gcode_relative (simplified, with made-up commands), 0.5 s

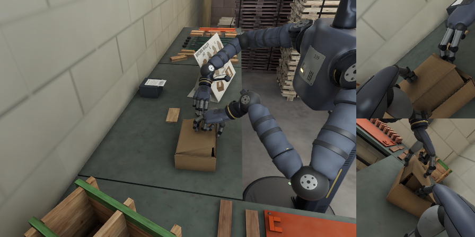R 500 -88 889, 8 31 -95, 21 92 32, 96, tips 15 -12 123, 24 106 124, 7 106 125, -10 41 66, -21 39 59. L 493 83 922, 20 -5 -98, -95 25 -20, 72, tips 14 -7 125, 24 -94 125, 6 -95 125, -10 -40 66, -21 -39 60. Base. Camera 571 846 1528, 5 -82 -58, -100 -3 -4

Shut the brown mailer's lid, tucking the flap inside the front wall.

T1 G91 G1 X0.0 Y-0.3 Z0.0 A0.0 B0.0 C0.0 S88.4
T2 G91 G1 X-15.1 Y1.4 Z-19.1 A0.6 B3.2 C0.2 S70.4
T2 M100 (thumb) 1.1 4.9 0.0
T2 M100 (index) 0.0 0.7 0.7
T2 M100 (middle) 0.0 3.2 0.3
